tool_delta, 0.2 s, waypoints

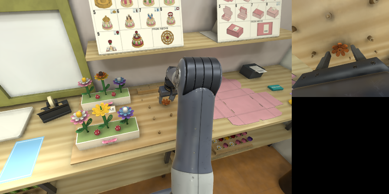R 126 581 630, -6 98 20, -97 -1 -26, 68. Base. Head -14 41. Camera 634, 0 66 75, 100 0 0

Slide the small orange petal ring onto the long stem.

R500500506 B500500500
